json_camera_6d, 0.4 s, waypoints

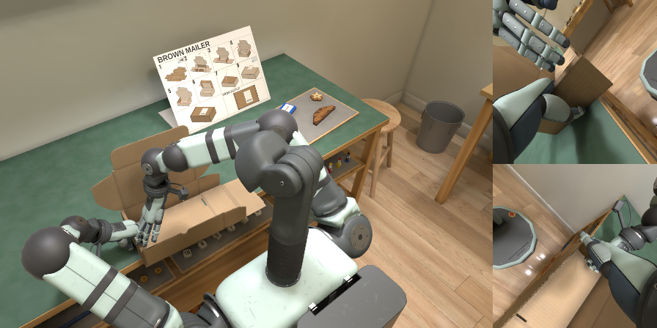R -197 156 1038, 43 50 76, -73 68 -3, 27, tips 47 87 62, 22 121 81, 4 133 78, -15 121 82. L -307 230 1106, 12 65 75, -79 52 -32, 4, tips 12 -34 104, 17 -50 105, 4 -51 105, -11 -54 102. Base. Camera 1753, 1 -72 -70
{"right": {"position": [-0.197, 0.156, 1.038], "rotation": [0.531, 0.538, -0.655, -0.732, 0.680, -0.035], "gripper": 0.027, "thumb": [0.047, 0.087, 0.062], "index": [0.022, 0.121, 0.081], "middle": [0.004, 0.133, 0.078], "ring": [-0.015, 0.121, 0.082]}, "left": {"position": [-0.307, 0.230, 1.106], "rotation": [0.598, 0.556, -0.577, -0.792, 0.521, -0.319], "gripper": 0.004, "thumb": [0.012, -0.034, 0.104], "index": [0.017, -0.050, 0.105], "middle": [0.004, -0.051, 0.105], "ring": [-0.011, -0.054, 0.102]}, "base": [0.000, 0.000, 0.000]}

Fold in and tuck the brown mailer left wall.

{"right": {"position": [-0.200, 0.154, 1.033], "rotation": [0.530, 0.538, -0.656, -0.732, 0.680, -0.035], "gripper": 0.026, "thumb": [0.047, 0.087, 0.062], "index": [0.022, 0.121, 0.081], "middle": [0.004, 0.129, 0.086], "ring": [-0.015, 0.121, 0.082]}, "left": {"position": [-0.307, 0.236, 1.110], "rotation": [0.599, 0.553, -0.579, -0.791, 0.520, -0.323], "gripper": 0.000, "thumb": [0.016, -0.063, 0.087], "index": [0.017, -0.031, 0.096], "middle": [0.004, -0.040, 0.100], "ring": [-0.010, -0.051, 0.101]}, "base": [0.000, 0.000, 0.000]}
